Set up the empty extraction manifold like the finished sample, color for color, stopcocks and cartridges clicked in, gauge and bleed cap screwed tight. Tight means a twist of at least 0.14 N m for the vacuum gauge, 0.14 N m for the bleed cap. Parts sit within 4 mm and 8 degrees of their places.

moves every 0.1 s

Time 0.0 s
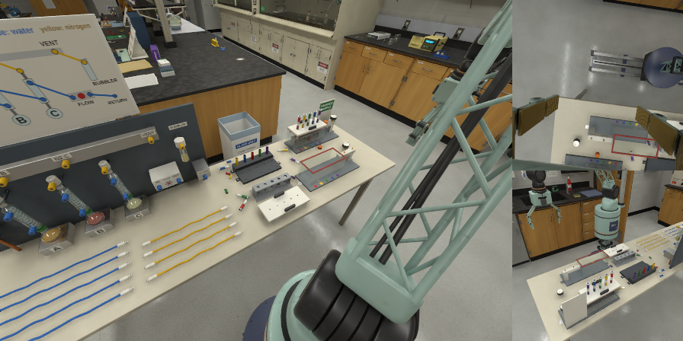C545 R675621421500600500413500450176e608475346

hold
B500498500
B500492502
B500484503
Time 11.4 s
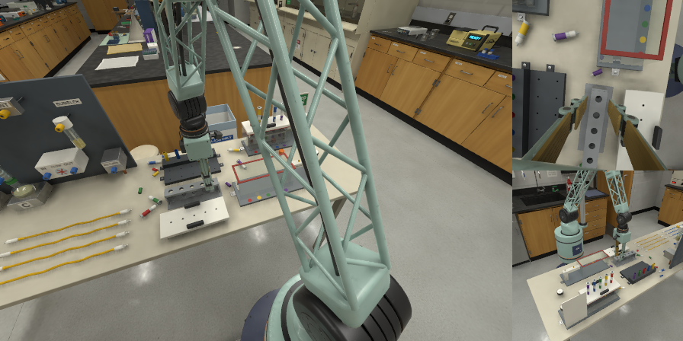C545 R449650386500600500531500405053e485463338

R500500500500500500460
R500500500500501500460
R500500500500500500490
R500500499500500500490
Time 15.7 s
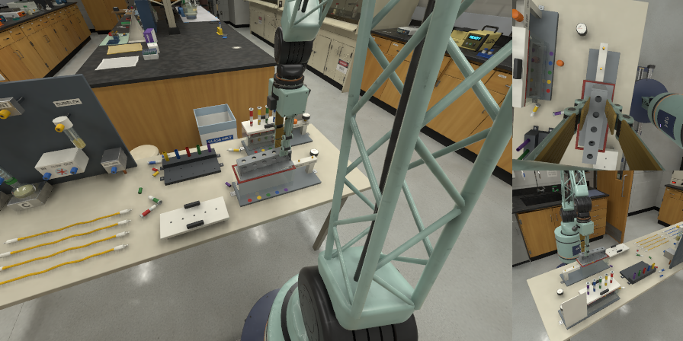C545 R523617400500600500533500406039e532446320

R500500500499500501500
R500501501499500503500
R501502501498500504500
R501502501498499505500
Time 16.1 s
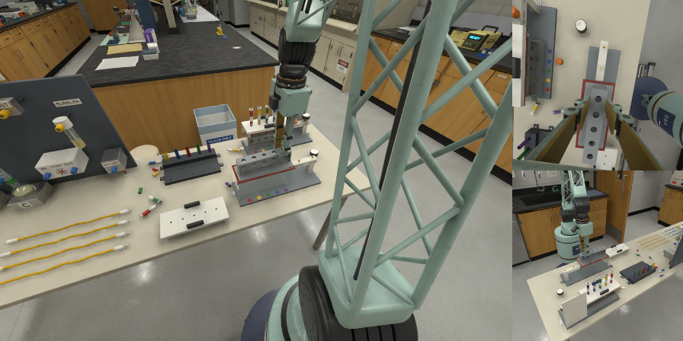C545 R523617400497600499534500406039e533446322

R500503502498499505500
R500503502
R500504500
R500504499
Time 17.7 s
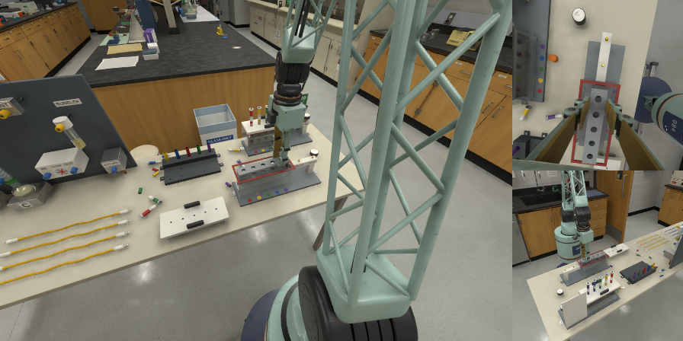C545 R522632400498600498534499406039e532451333

R498520499501500498500
R498519499501500498500
R498517500
R498513500501500499500
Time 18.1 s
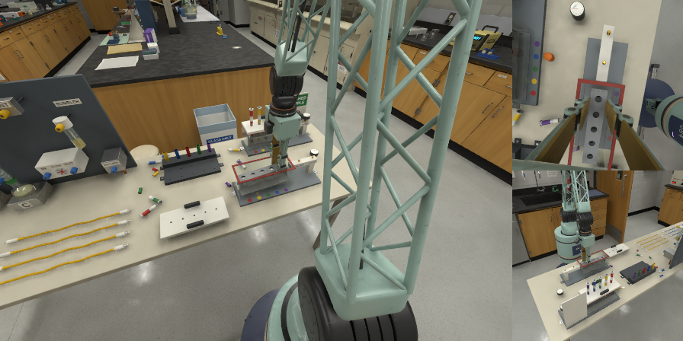C545 R522640400501600499534499406039e529454340

R499508499
R499505499
hold
R500500501499500500500
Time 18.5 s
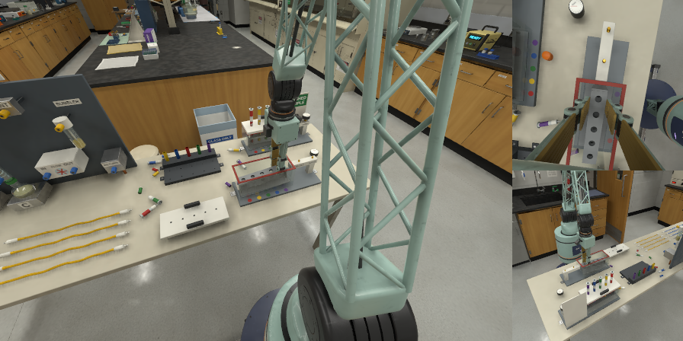C545 R521642400502600500534500406039e528455342

hold
hold
R500499500
hold
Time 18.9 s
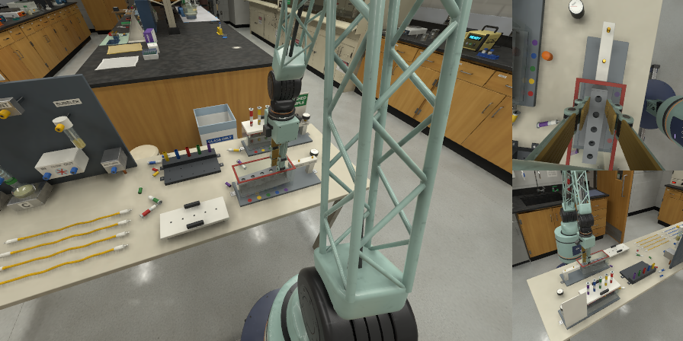C545 R522642400502600500534499406039e528455342

hold
hold
R500500500500500500510
R500500500500500500504
hold
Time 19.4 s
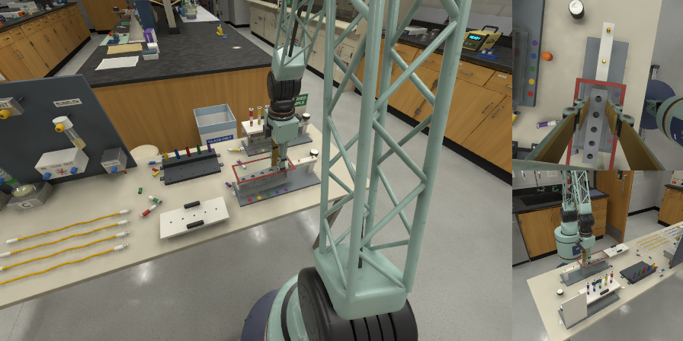C545 R522642400503600500534499406042e528455342

hold
hold
hold
R500487500
R499472501
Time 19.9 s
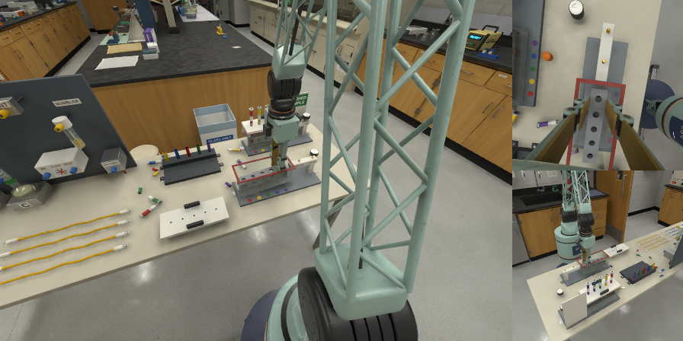C545 R522641400502600500534499406041e528455340

R494451502
R486448504500500500490
R469455511
R453466517
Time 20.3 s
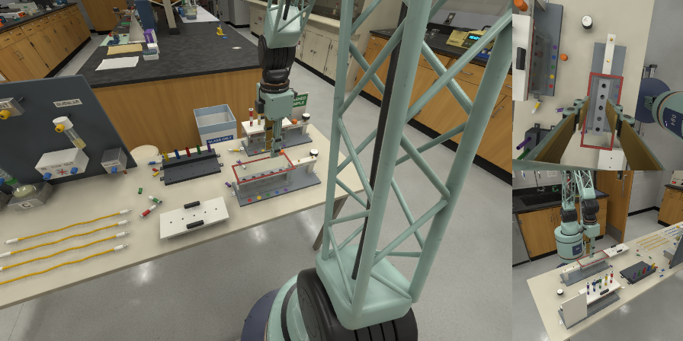C545 R514620403502600501534500406042e527448325

R443478520499500501500
R440485520
R439491521
R438495521
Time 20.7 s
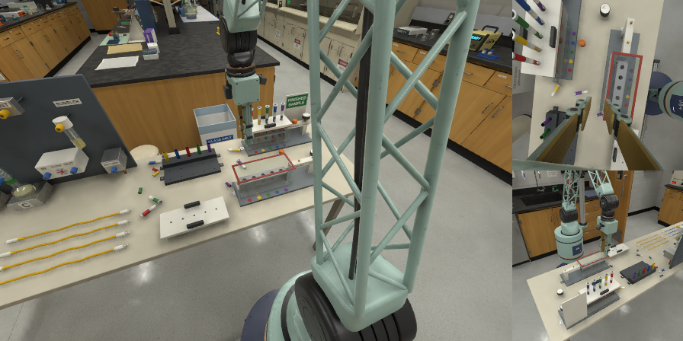C545 R486612412504600500534499406033e517450328

R438499522
R437501522500500503500
R437504521
R438507521
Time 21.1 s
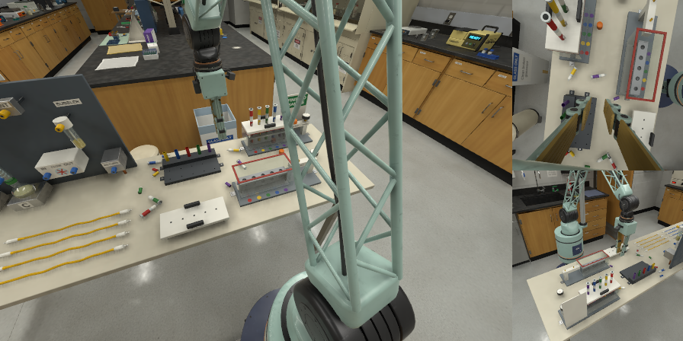C545 R459612421503600499534498406033e503457337

R438511521
R438513521501500504500
R439517520
R441521520
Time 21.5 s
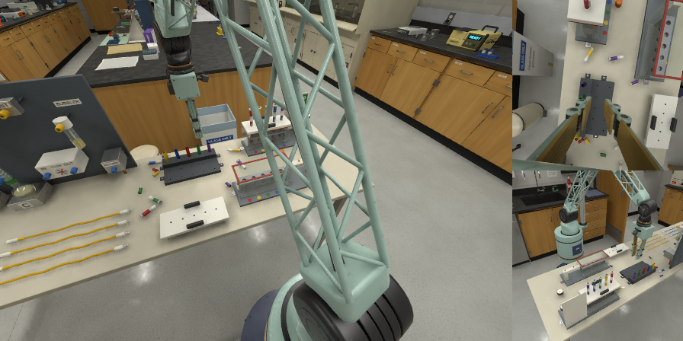C545 R433618430502600499534498406033e487467347

R445529519
R452534517
R467536511
R481533506
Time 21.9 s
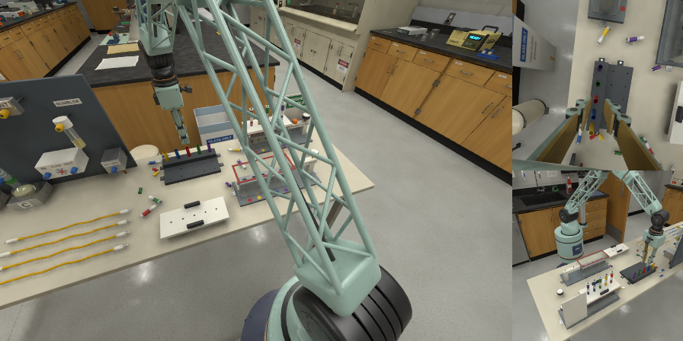C545 R415632436502600498534498406033e473481357

R493526503
R498518501
R500509500
hold
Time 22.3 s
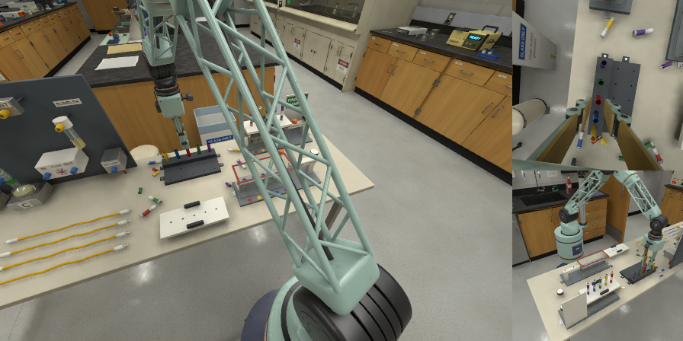C545 R414639436500600499534499406033e470484360

hold
hold
hold
R501504499500500500496
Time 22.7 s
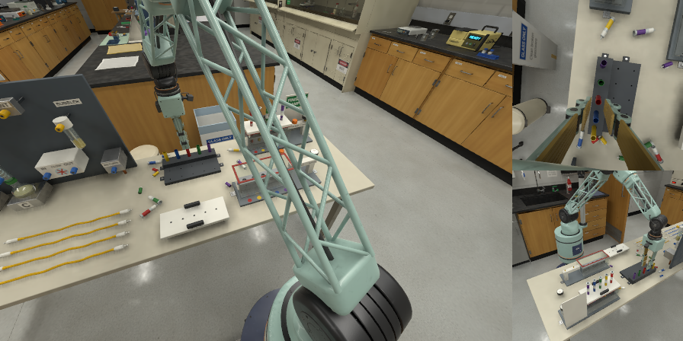C545 R414639436500600500534500406033e471484360

R501509499
R501513500
R501514500
R500512500
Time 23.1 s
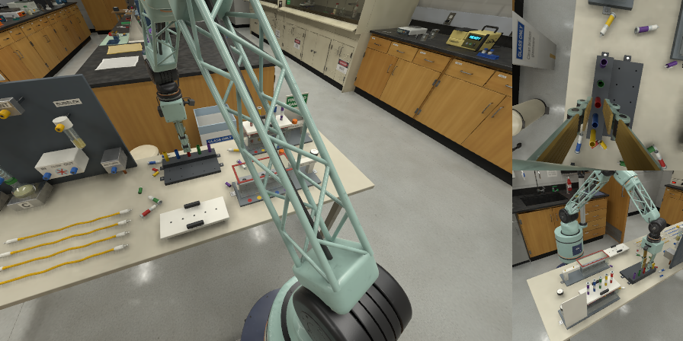C545 R415644436500600500534500406029e470486362

R500509499
R500505499
R500502500
hold
R500500500500500500480
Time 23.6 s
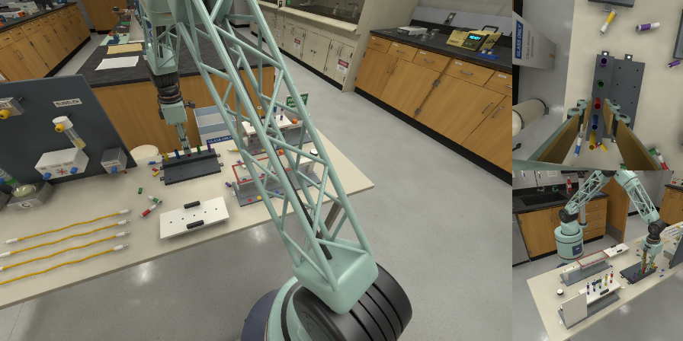C545 R415646436500600500534500406029e469487362

R500500500
hold
hold
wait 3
R500500500500500500490
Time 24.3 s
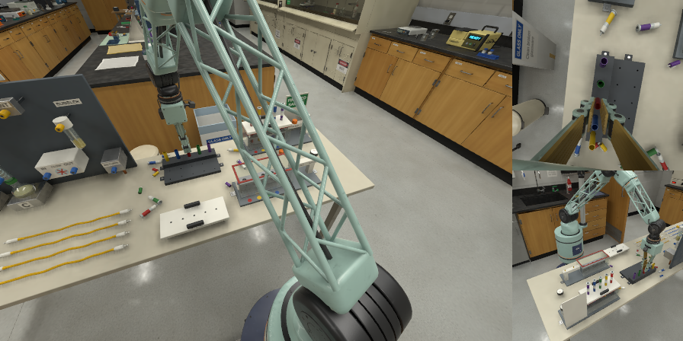C545 R415646436500600500534500406014e469487362

hold
hold
hold
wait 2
R500488500
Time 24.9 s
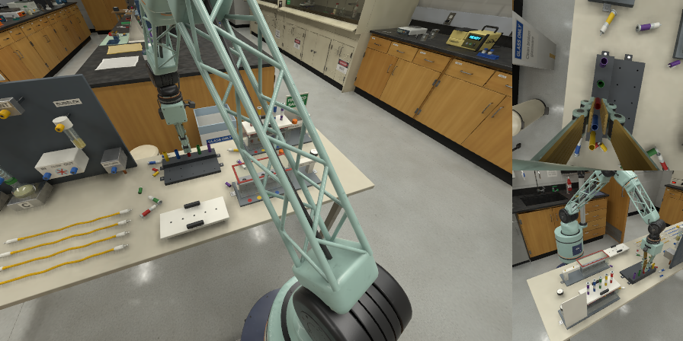C545 R415646436500600500534500406014e469487362

R501474500
R504458497
R508452494
R520451487
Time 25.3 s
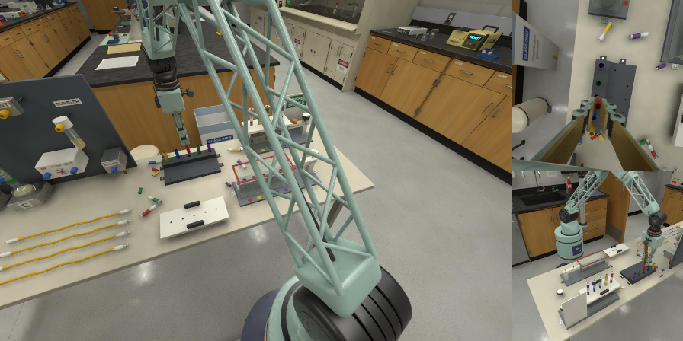C545 R416630435499600501534501406014e474479356

R531456480
R540463473
R544469470
R546475469
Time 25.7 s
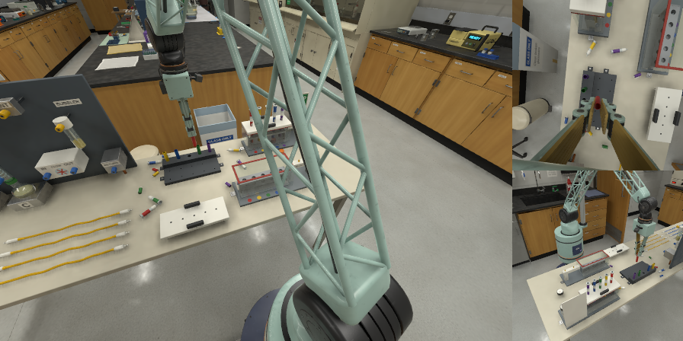C545 R432613424498600502534502406014e489463341

R548479468
R550483467
R551486466
R551490466
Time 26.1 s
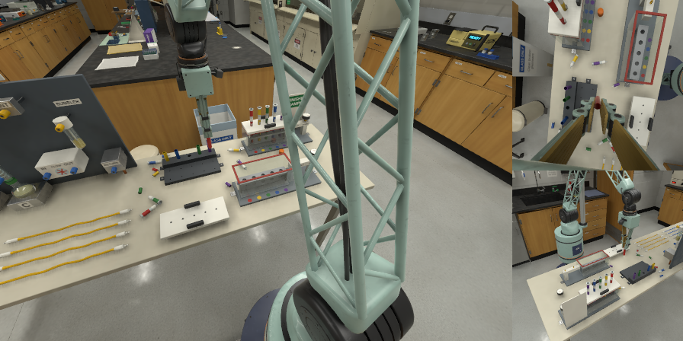C545 R454605410498600502534502406014e504452326

R551494466498499498500
R551500466
R551506466
R546519469
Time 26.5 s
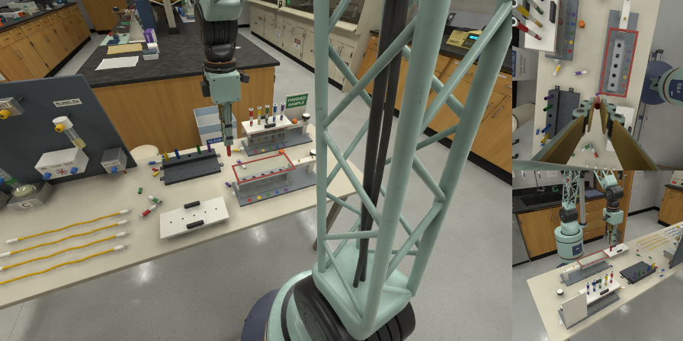C545 R475605395497600501535502406014e517445313

R539530473
R524537484
R510535493
R502529499
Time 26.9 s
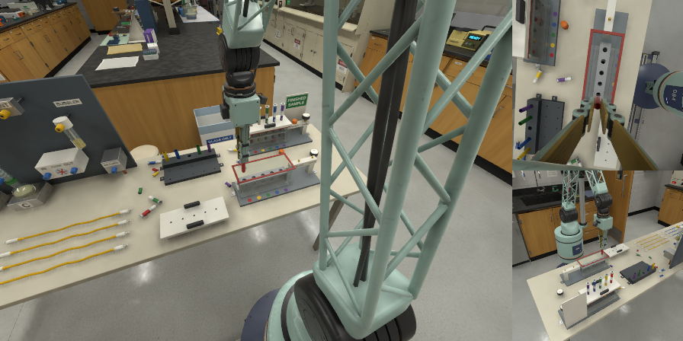C545 R487619388499600500534500406014e518446316

R500520499
R500513499
R501509499
hold
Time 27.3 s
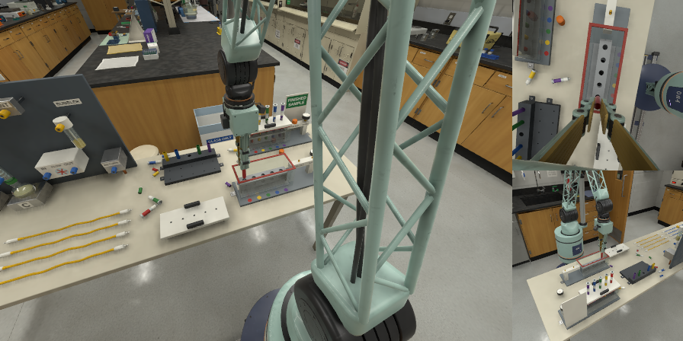C545 R487626387500600500535500406014e515448322

R500502501
R500500500
hold
R500500500
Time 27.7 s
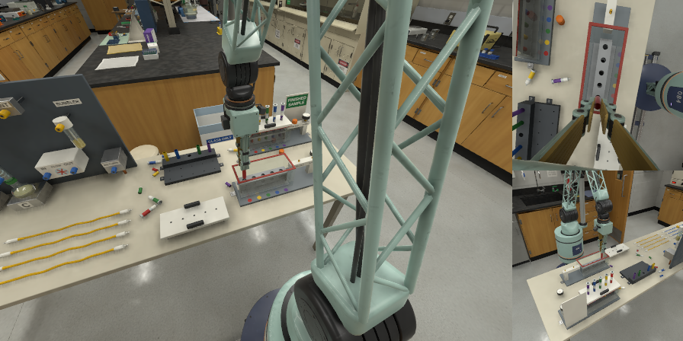C545 R487626388500600500534500406014e515448322

R499504500
R499508500
R500514500
R500518500
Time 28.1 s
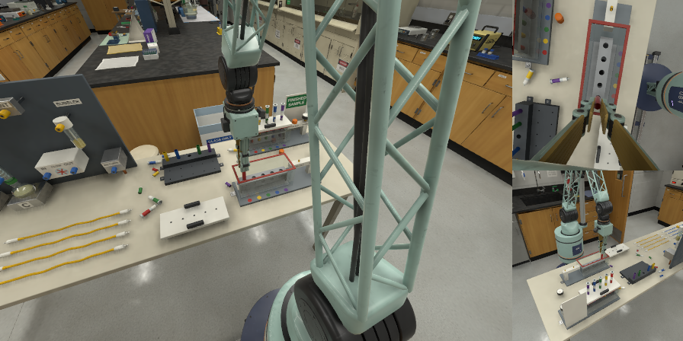C545 R487630388500600500535500406014e514449325

R500521500
R500522500
R500520500
R500517500
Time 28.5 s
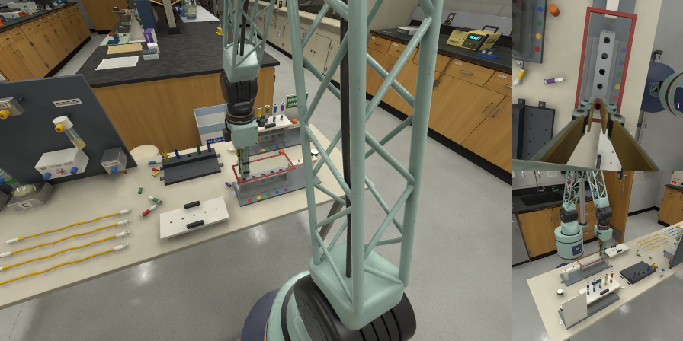C545 R487638388500600499534499406014e511453333

R500512500
R500508500
R500504500
hold
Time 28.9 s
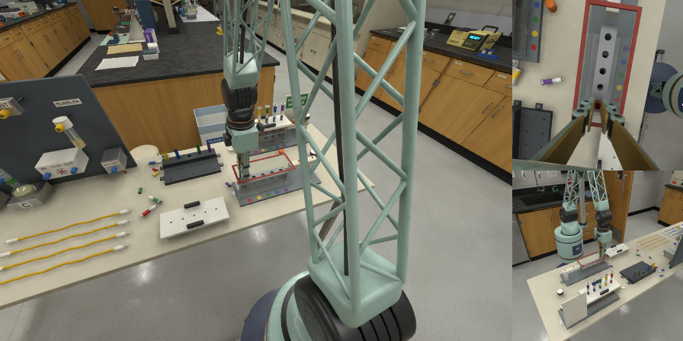C545 R487643388500600500534500406014e509455336

hold
R500501500500500500511
hold
hold
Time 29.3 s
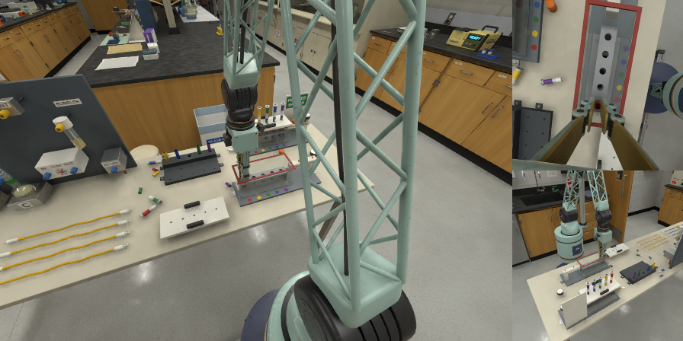C545 R487643388500600500534500406018e509455336

hold
hold
hold
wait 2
R500487500
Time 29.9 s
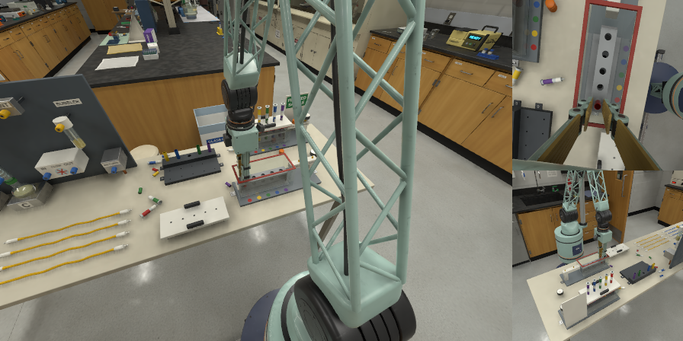C545 R487643388500600500534500406025e509455336

R500473500
R496460501
R488454505500500500508
R473456511
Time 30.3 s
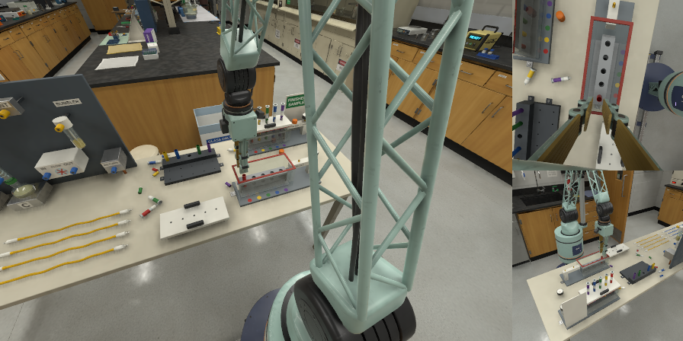C545 R484627388499600501534501406025e514449323

R459465517
R448477522
R445483522
R443489524
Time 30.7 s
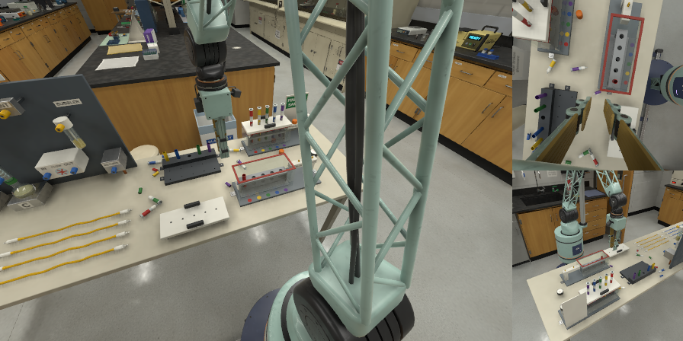C545 R464615397501600500534500406033e507450322

R443493524
R442497524
R441501524500501502500
R441504524
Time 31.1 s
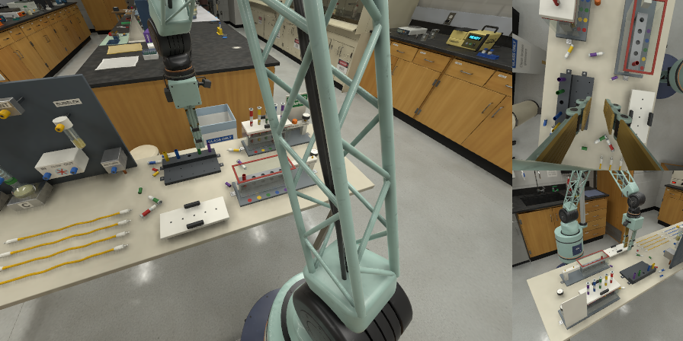C545 R439613407502600499534499406033e493457331

R442506524
R443509523
R443513523
R443518523
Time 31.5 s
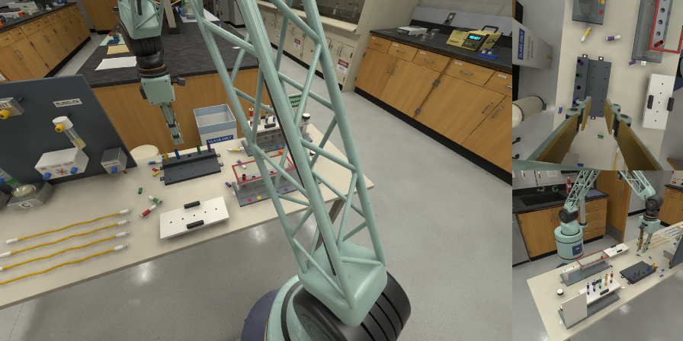C545 R415616417502600499533498406033e477468341

R445522523
R450529520
R458535517
R472535511
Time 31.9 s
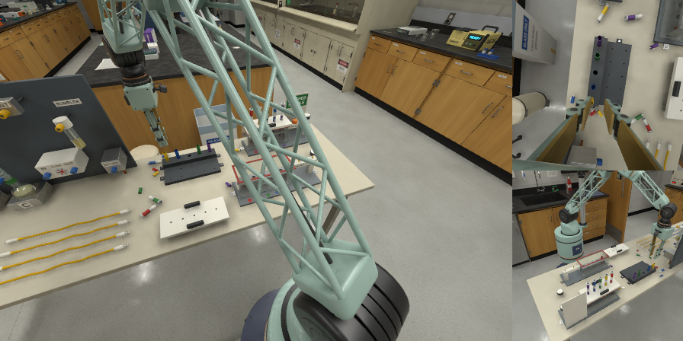C545 R394627425502600498533498406033e462484352

R485531506
R494523502
R498517501
R500509500
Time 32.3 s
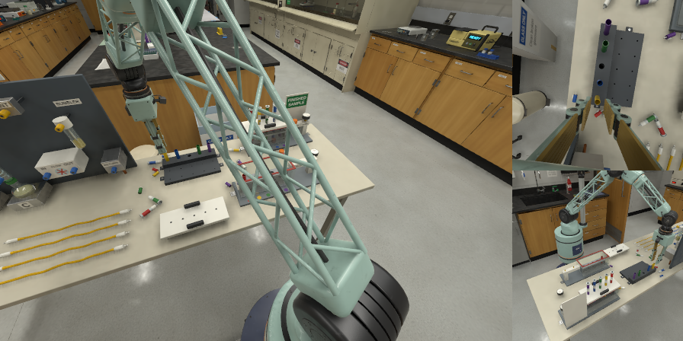C545 R390638427501600499534499406033e457489355

hold
hold
hold
hold
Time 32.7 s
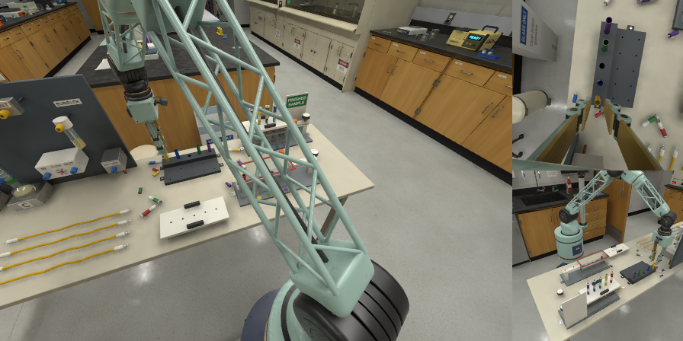C545 R390639427500600500534500406033e457489355

R500504500500500500496
R500508500
R500512500
R500514500
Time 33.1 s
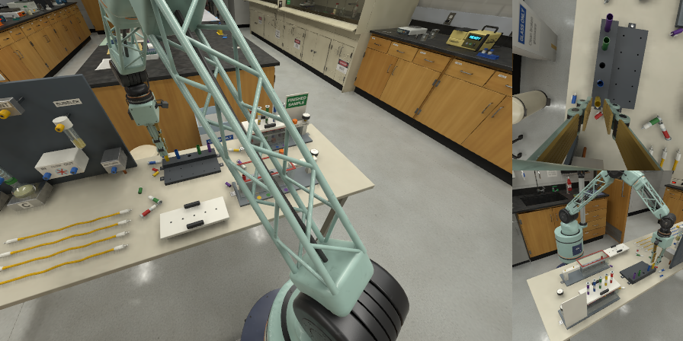C545 R390642427500600500534500406029e457490356

R500513500
R500510500
R500505500
hold
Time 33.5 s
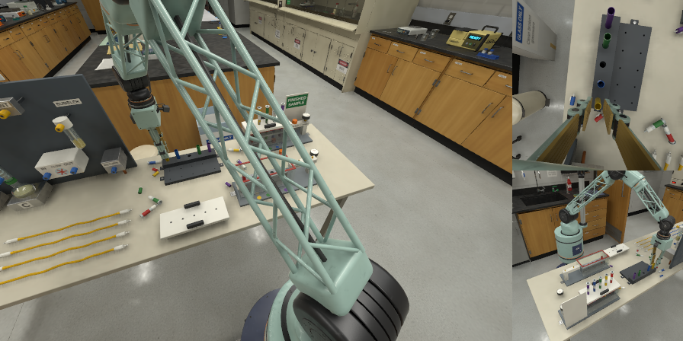C545 R390646427500600500534500406029e455492357

hold
R501499499500500500480
hold
R500500500
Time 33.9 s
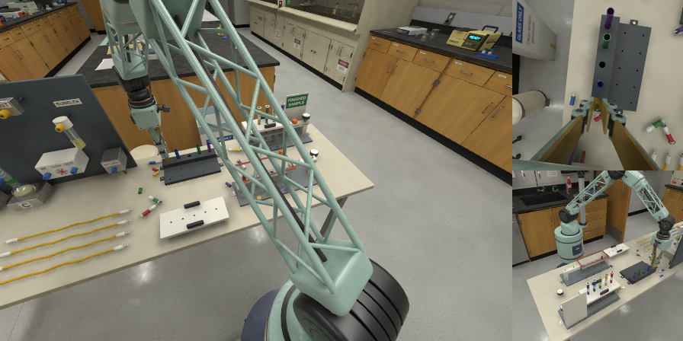C545 R390646427500600500534500406015e456492357

hold
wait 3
R500500500500500500490
hold
hold
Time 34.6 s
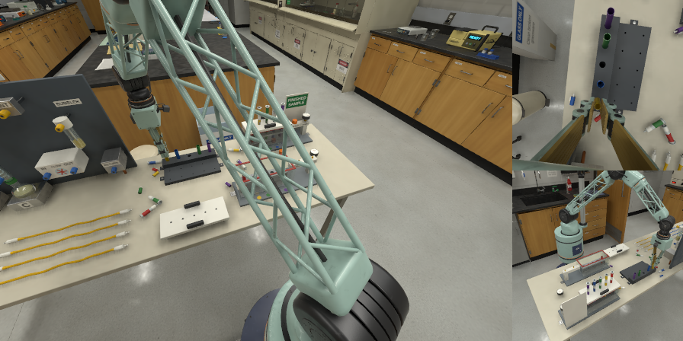C545 R390646427500600500534500406014e456492357

hold
hold
R500489500
R501475500
R504459498
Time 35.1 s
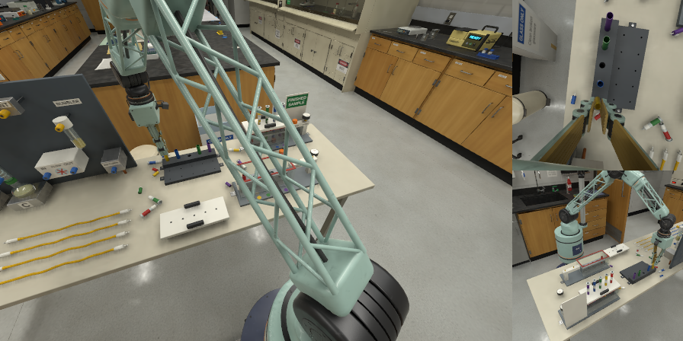C545 R390641427500600500534500406014e457490356

R510453497
R523452492
R536459488
R546466484
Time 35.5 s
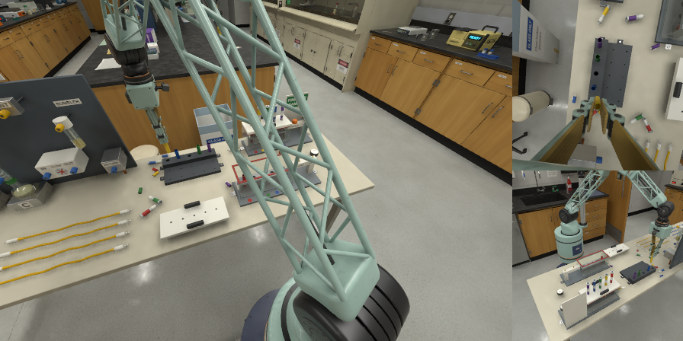C545 R398623425499600501534501406014e468476347

R551471483
R553476482
R554480481
R556483481
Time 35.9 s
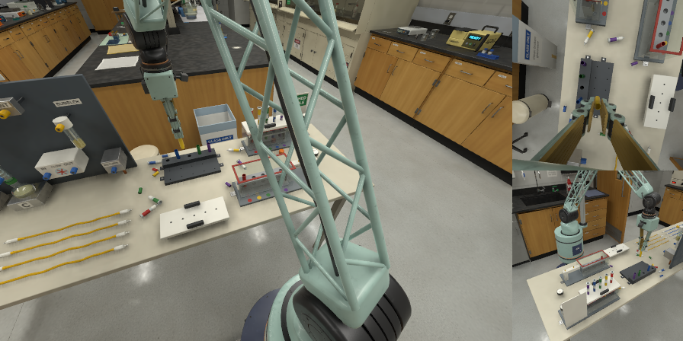C545 R422610416498600501533502406014e485462337

R557485481
R557487481
R557490481
R557493481
